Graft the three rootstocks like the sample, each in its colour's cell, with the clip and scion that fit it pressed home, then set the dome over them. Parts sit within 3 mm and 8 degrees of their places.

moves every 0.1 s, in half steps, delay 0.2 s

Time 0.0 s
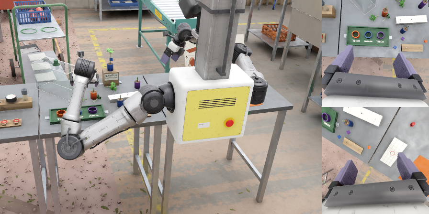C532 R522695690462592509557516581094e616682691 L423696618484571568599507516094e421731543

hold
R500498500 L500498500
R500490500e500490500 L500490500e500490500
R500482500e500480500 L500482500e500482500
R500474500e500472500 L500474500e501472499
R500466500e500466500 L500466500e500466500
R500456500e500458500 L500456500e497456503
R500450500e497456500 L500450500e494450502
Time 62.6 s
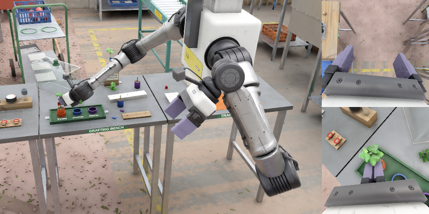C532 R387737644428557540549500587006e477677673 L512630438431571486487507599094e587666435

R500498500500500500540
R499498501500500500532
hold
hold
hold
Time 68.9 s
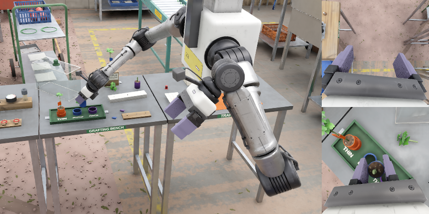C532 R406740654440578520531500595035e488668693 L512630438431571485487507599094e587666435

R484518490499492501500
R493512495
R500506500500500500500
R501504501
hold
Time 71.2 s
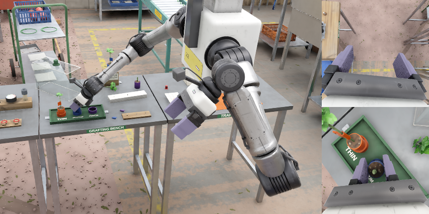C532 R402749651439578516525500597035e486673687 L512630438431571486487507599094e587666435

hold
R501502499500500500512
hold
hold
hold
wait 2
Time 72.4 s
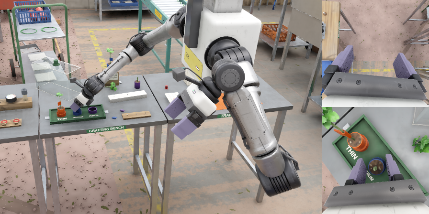C532 R404745651439578516525500597047e487670690 L512630438431571486487507599094e587666435

R530468498495540488500
R536478498491554484500
R537488499490560482500
R538494501487562482500
R538500498485562484500
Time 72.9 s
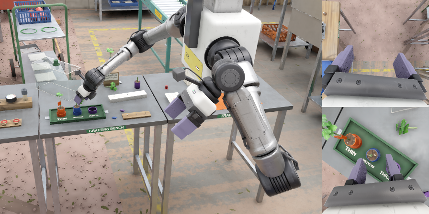C532 R412737651459586531561501579047e486670690 L512630438431571486487507599094e587666435

R539502495485562486500
R539506495482562489500
R539506495481562490500
R537506497481560493500
R534508494480560496500
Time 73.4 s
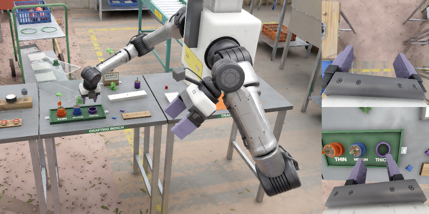C532 R423738650490594532595500531047e488674687 L512630438431571486487507599094e587666435

R536508492480562499500
R536508492479562500500
R533508492479560503500
R532510493481560506500
R532510493483562507500
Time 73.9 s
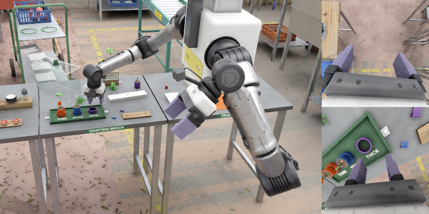C532 R433740648504599514596500473047e495678689 L512630438431571486487507599094e587666435

R530510492482562510500
R529508493482560513500
R530508495484560515500
R529510496486560515500
R527510495489562518500
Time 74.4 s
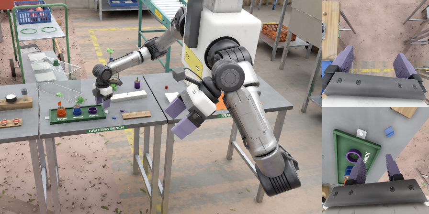C532 R441742646496600496565500424047e508680694 L512630438431571486487507599094e587666435

R527508495490562519500
R529508496493562519500
R527510497496562520500
R527510497497560521500
R528508499500560521500
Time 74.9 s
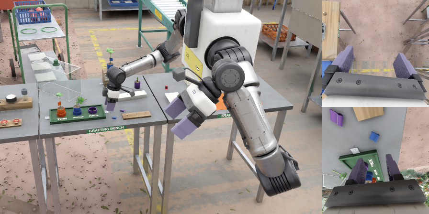C532 R449745645475597497512500401047e525686694 L512631438431571486487507599094e587666435

R527508500503558519500
R521506500503546516500
R514504501502532511500
R505500503502516506500
R501500501
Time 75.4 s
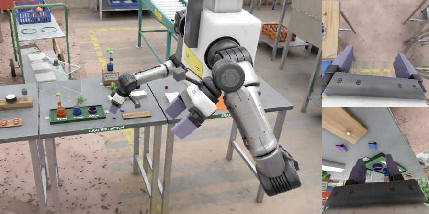C532 R455746645462592513466500406047e540696684 L512630438431571485487507599094e587666435

hold
hold
hold
R496516501499500499487
R490532504
R488538505500498500500
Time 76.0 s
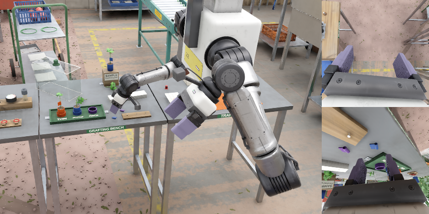C532 R455747645462591515464500407047e540696683 L512630438431571486487507599094e587666435

R488536505
R491530505
R493526504500498500500
R496518501
R497510500
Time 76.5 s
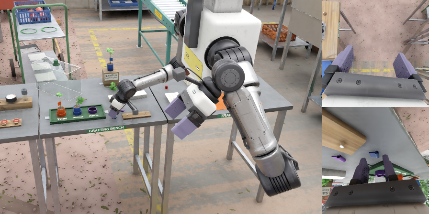C532 R452757646462591514466500406034e539698680 L512630438431571486487507599094e587666435

hold
hold
R500500500500500500480
hold
hold
hold
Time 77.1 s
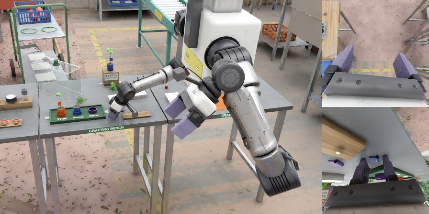C532 R452758646462591514466500406033e538698680 L512630438431571486487507599094e587666435

hold
hold
R499498501500500500493
R497480500499504499504
R496464501498512494500e487496506
R487466503492526485500
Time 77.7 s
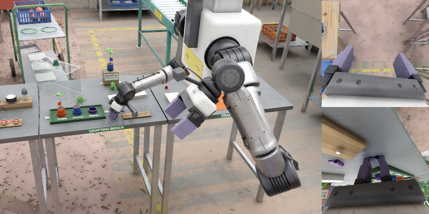C532 R452758646462592514466500406020e538698680 L512630438431571486487507599094e587666435

R480476504489540478500
R477484501485548474500
R476488500482552473500
R476490500477554475500
R476490500476552479500
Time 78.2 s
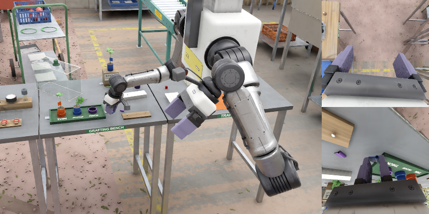C532 R447750647484598513437500423020e528702673 L512630438431571485487507599094e587666435

R475490498473552481500
R473490497473552484500
R472488498471552485500
R472488498469552490500
R469488498468552494500
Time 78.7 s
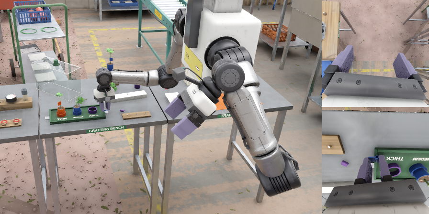C532 R440747647504599490407500463020e518706661 L512630438431571485487507599094e587666435

R468488497468552497500
R466488498469552501500
R466488498469550504500
R466488498468552507500
R463486501470552508500
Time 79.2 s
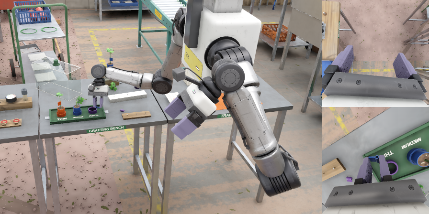C532 R431744646495591459401500512020e514709651 L512630438431571486487507599094e587666435

R462486502471552512500
R462486502472552517500e508510458
R463486503473552518500
R461484505476552521500
R461482505479552524500
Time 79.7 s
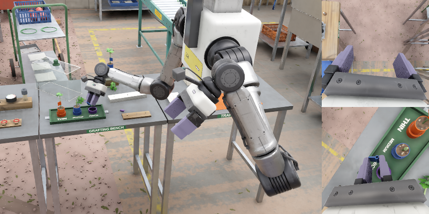C532 R421740646461574446419500558020e515711639 L512630438431571486487507599094e587666435

R461484505480552526500
R461488508481552527500
R463492509485550529500
R470502508491540524500
R479512503495528515500
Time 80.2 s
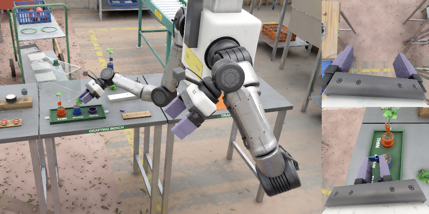C532 R410736648422550462457500590020e516712621 L512630438431571485487507599094e587666435

R489514502498514507500
R496510501500504503500
hold
R500502500
hold
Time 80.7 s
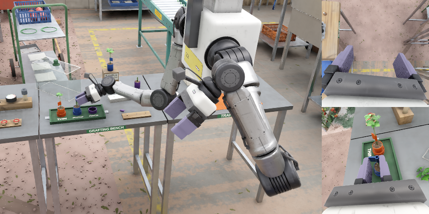C532 R407739649412540475473500596020e515711616 L512630438431571486487507599094e587666435

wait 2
R500502500
R499504499500500497500
hold
R499502499
R500504500
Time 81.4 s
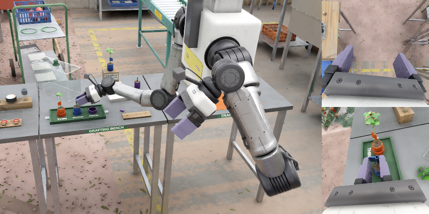C532 R406739649412541475473500596020e515711616 L512630438431571486487507599094e587666435

R500504500
R500504500
R500504500
R500504500
R500506500
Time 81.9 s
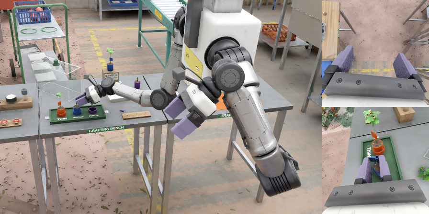C532 R406740649412541475473500596020e515711616 L512630438431571486487507599094e587666435

R500506500
R500508500
R500508500
R501506501
R501506501
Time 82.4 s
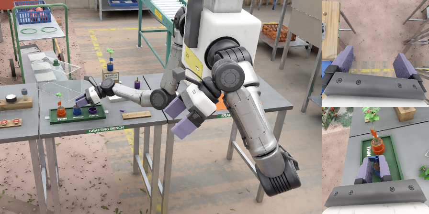C532 R406742649412541475473500596020e515711616 L512630438431571486487507599094e587666435

hold
R500500500500500500500
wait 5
R500500500500500500511
hold
hold
hold
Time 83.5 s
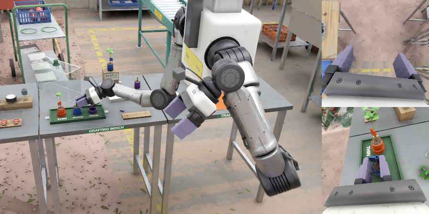C532 R406742649412541475473500596020e515711617 L512630438431571486487507599094e587666435

hold
hold
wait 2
R519494507500498497500
R537488518502496493500
R542490538507486483500
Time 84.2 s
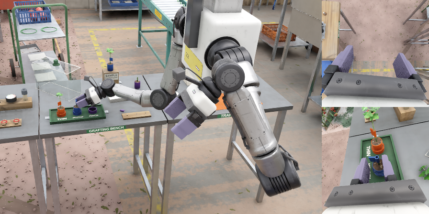C532 R407742649412541475473500596031e516711617 L512630438431571486487507599094e587666435

R533492559510476472500
R525490577518468463500
R522492582521462457500
R515498583525460456500
R502502581529460458500
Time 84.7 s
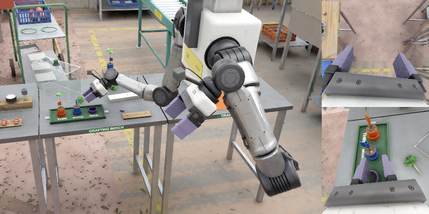C532 R416740663431563465454499589031e515711638 L512630438431571486487507599094e587666435

R478508575532460461500
R456516565530462465500
R446518545526472475500
R452516524518482484500
R474512507
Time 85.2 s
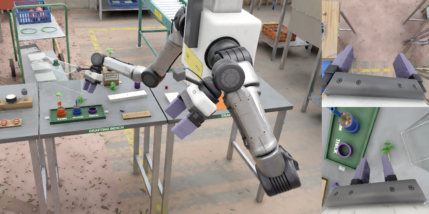C532 R411742684473591469425500566031e495697663 L512631438431571486487507599094e587666435

R493504501504498499500
hold
hold
hold
hold
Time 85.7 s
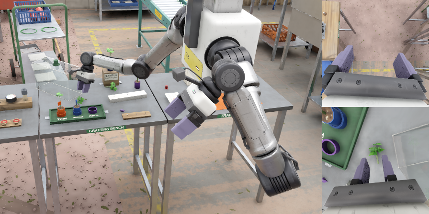C532 R407744686479594474421500562031e490693664 L512630438431571486487507599094e587666435

R503508503509500492484
R507516507521500484500
R506524510530500476500
R508530512537500470500
R509528513540500470500
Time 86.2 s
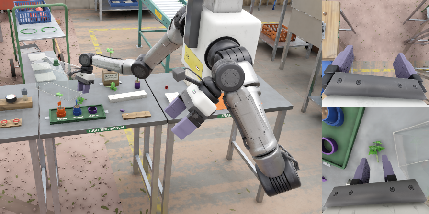C532 R407746687487598483421500562022e488692664 L512630438431571486487507599094e587666435

R508526512536500474500
R507526507525500480500
R504524504516500488500
R501524501
R500524500
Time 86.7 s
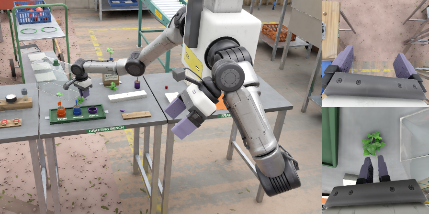C532 R409754689511598513421501562015e479687661 L512630438431571485487507599094e587666435

R499514499500500500500
hold
hold
hold
hold
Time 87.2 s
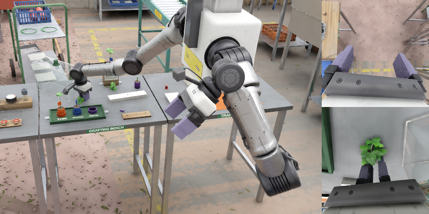C532 R409758689512598515421500562015e477686660 L512630438431571486487507599094e587666435

hold
R500500500500500500497
hold
R501500499500500500497
R500500500500500500497
R500502500500500500497
R500500500500500500497
R500500500
R500500500500500500497
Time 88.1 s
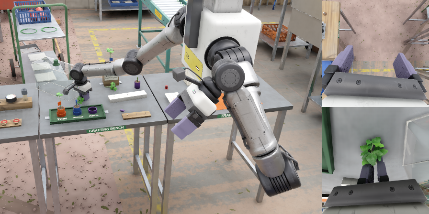C532 R409758689512598515421500562008e478686660 L512630438431571486487507599094e587666435

hold
hold
R500488500
R499468496499502501497
R498454483491508508500
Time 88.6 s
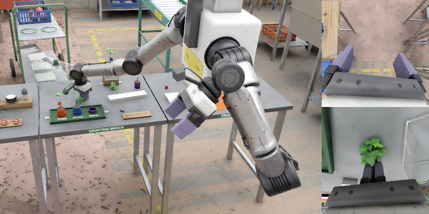C532 R409758689512598515421500562004e478686660 L512630438431571486487507599094e587666435

R498450462482518516500
R498448440473526524506
R496446423465532533500
R494446417465536539500
R494446417468538542500e557550441
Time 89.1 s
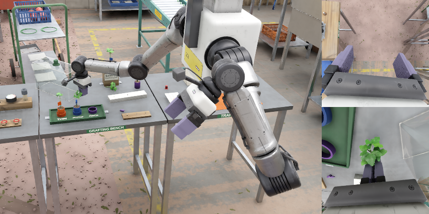C532 R408744679498600499432499573003e489696656 L512630438431571486487507599094e587666435

R494448420470538545500e557546431
R493454423474536547500e554540420
R493466434480532541500
R494482451485526532500
R494498466490518522500
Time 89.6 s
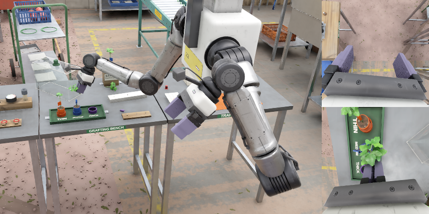C532 R407730657452585481463499593003e504708637 L512630438431571485487507599094e587666435

R493516474495512518500
R494520481496508511500
R498516491498504504500
R499508499
R499504501
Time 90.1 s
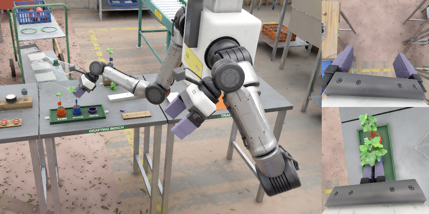C532 R405732650438577483473500596003e509710628 L512630438431571485487507599094e587666435

R500504500
hold
hold
hold
R500502500
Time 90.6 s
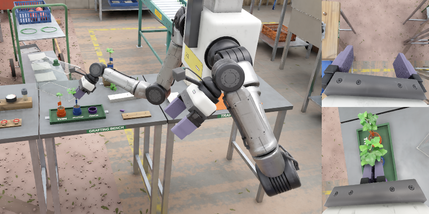C532 R405733650438577483473500596003e509710628 L512630438431571486487507599094e587666435

R500504500
R501506501
R501506501
R500504500
R499504499
R499504499500500503500
